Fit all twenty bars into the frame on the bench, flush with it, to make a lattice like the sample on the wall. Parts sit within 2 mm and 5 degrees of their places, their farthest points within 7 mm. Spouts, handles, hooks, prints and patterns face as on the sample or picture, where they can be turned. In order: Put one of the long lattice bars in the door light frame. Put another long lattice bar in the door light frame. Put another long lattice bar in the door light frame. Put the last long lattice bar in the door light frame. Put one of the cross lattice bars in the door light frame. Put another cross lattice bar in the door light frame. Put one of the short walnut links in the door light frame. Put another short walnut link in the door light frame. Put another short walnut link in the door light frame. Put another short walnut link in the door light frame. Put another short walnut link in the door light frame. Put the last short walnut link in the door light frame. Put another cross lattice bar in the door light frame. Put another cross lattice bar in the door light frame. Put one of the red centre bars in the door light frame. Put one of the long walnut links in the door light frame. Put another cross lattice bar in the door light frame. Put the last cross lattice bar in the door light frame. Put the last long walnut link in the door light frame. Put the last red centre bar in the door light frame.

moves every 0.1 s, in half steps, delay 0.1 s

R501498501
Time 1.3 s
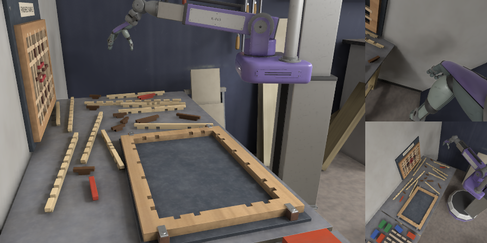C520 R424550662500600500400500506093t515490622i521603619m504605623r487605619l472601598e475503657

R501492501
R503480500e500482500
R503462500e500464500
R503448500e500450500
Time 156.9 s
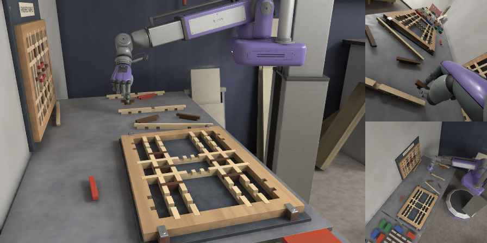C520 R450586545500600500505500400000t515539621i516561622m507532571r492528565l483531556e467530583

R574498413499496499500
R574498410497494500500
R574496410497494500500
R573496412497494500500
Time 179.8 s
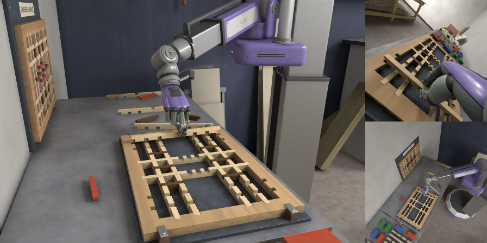C520 R500589473499600498533499406007t515536622i523559622m507557623r492528564l483531557e503533518

R499508501
R499508501
R500508503t503518493i499494499m498487494
hold
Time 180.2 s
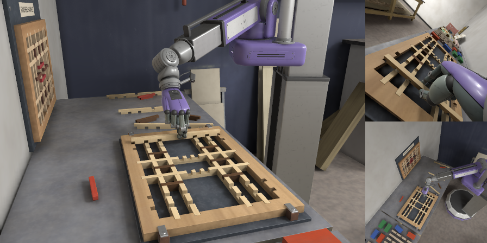C520 R500591473499600498532499405007t516536622i523559622m507557623r492528564l483531557e503535518

hold
hold
R501504501t503525489i499491498m499485492r500501499
R501508501t504526488i498490497m499484491
R500510503
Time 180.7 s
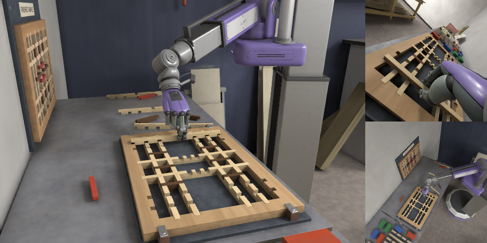C520 R500592473499600498532498405007t516536622i524558622m507557623r492528564l483531557e503536518

R501508504t504527487
R500508500
R500508497
R500508500t504526488
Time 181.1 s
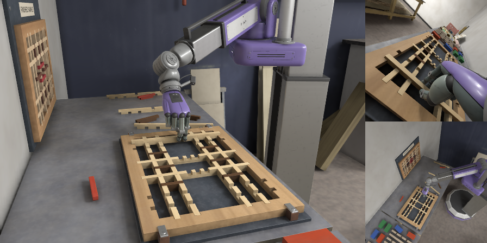C520 R501593473499600498532498405006t515536622i523558622m504557622r492529564l483531557e504537518

R499512501
R499520501
R499526501
R499522501
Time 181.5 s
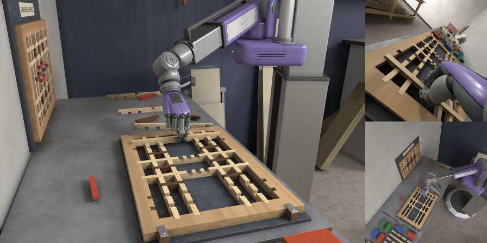C520 R501594473499600498532499405006t515536622i523558622m504557622r492529564l483531557e504538518

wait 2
R499504501t501514495i500495499m501492497r500500499
R499500501t500501500i500501500m500501500r500500499
R500498503t500499500r499500500
R500498503t500501500i499500500m499499500r499500500
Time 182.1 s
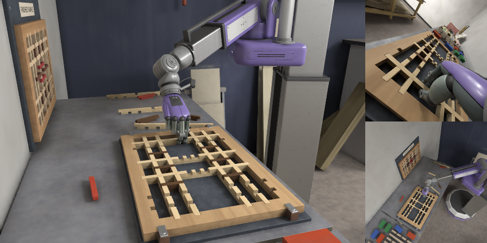C520 R501596472499600498532499405008t515535623i523558622m505557622r492529564l483531557e503539518

Rt500501500m500499500r500500499
Rt500501499i500499500m500500499r500500499
Rt500497499i500504500m500503499
Rt500496499i500505501m499504499
hold
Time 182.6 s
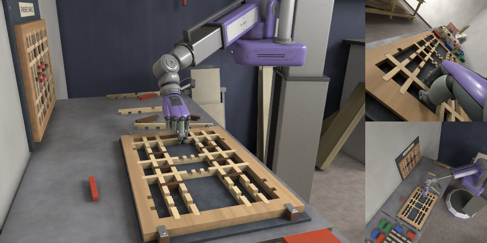C520 R500596473499600498532499405013t515533622i523561623m504560622r492529565l483531557e504539518

R500494503i500501500m501501501r500500503l500500502
R500476503t500501500i501499500m502501501l500500509
R499456507t500501500m502501501r499501509l500500506
R490450533i501500500l500501509
